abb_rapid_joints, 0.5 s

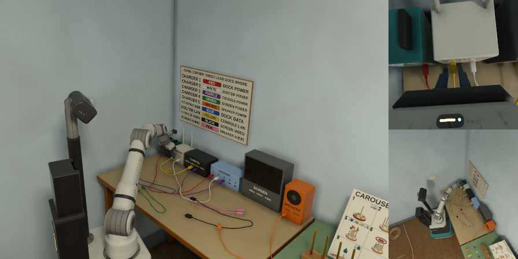R joints -51 43 67 -19 51 45, 568 541 49, 42 12 -90, 27 -96 0, 24. Torso joints 282. Base. Camera -265 -1194 970, 46 81 -36, 87 -49 3
MoveAbsJ [-51.2,42.8,66.8,-19.1,50.5,45.2], vmax, fine, tool0;
g_MoveTo 23.8;
Set_torso [281.9];
Set_base [0.0,0.0,0.0];

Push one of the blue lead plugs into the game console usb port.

MoveAbsJ [-51.6,28.5,86.6,-7.2,39.7,15.2], vmax, fine, tool0;
g_MoveTo 27.8;
